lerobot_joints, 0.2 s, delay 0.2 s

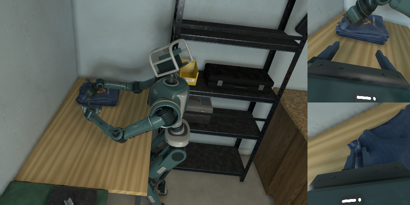R joints 46 26 -31 68 24 -63 -152, 692 -303 870, 65 -7 -75, -16 -99 -4, 20. L joints 55 8 -58 60 104 -44 -68, 577 -125 915, 16 -92 -36, -99 -15 -7, 108. Torso joints 391. Base. Camera 136 1404 2025, -1 -83 -55, -99 -5 9
{"right_j1.pos": 46.3, "right_j2.pos": 26.2, "right_j3.pos": -31.4, "right_j4.pos": 68.1, "right_j5.pos": 24.2, "right_j6.pos": -63.1, "right_j7.pos": -152.0, "right_grip.pos": 18, "left_j1.pos": 54.5, "left_j2.pos": 7.6, "left_j3.pos": -58.0, "left_j4.pos": 59.8, "left_j5.pos": 104.0, "left_j6.pos": -44.2, "left_j7.pos": -68.1, "left_grip.pos": 98, "t1.pos": 391.1, "forward.pos": 0.0, "left.pos": 0.0, "turn_left.pos": 0.0}

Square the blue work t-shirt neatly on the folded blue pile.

{"right_j1.pos": 46.1, "right_j2.pos": 26.9, "right_j3.pos": -31.1, "right_j4.pos": 68.4, "right_j5.pos": 24.8, "right_j6.pos": -63.1, "right_j7.pos": -152.4, "right_grip.pos": 11, "left_j1.pos": 54.6, "left_j2.pos": 7.6, "left_j3.pos": -58.0, "left_j4.pos": 59.8, "left_j5.pos": 104.0, "left_j6.pos": -44.2, "left_j7.pos": -68.1, "left_grip.pos": 98, "t1.pos": 391.1, "forward.pos": -0.1, "left.pos": 0.0, "turn_left.pos": 0.0}
